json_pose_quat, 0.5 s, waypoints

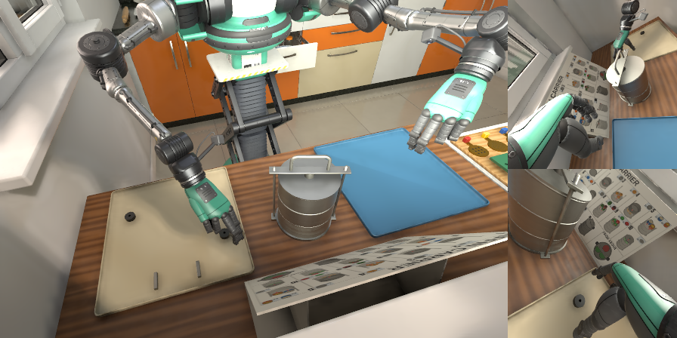R 597 -292 63, 1 0 -100, 91 40 1, 96, tips 15 -12 123, 24 105 124, 6 106 126, -10 39 69, -22 38 63. L 692 146 253, 0 -1 -100, -40 92 -1, 33, tips 15 -23 124, 24 -71 125, 6 -71 125, -10 -40 66, -21 -39 60. Base. Camera 987 -325 624, -68 22 -70, 35 94 -5
{"right": {"position": [0.597, -0.292, 0.063], "rotation": [0.003, 0.546, 0.838, 0.002], "gripper": 0.096, "thumb": [0.015, -0.012, 0.123], "index": [0.024, 0.105, 0.124], "middle": [0.006, 0.106, 0.126], "ring": [-0.010, 0.039, 0.069], "little": [-0.022, 0.038, 0.063]}, "left": {"position": [0.692, 0.146, 0.253], "rotation": [0.000, 0.203, -0.979, 0.006], "gripper": 0.033, "thumb": [0.015, -0.023, 0.124], "index": [0.024, -0.071, 0.125], "middle": [0.006, -0.071, 0.125], "ring": [-0.010, -0.040, 0.066], "little": [-0.021, -0.039, 0.060]}, "base": [0.000, 0.000, 0.000]}

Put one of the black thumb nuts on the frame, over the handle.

{"right": {"position": [0.597, -0.291, 0.059], "gripper": 0.074, "thumb": [0.015, 0.006, 0.124], "index": [0.024, 0.089, 0.125], "middle": [0.006, 0.092, 0.125], "ring": [-0.010, 0.040, 0.066], "little": [-0.021, 0.039, 0.059]}, "left": {"gripper": 0.034, "index": [0.024, -0.070, 0.125], "ring": [-0.010, -0.040, 0.065]}}
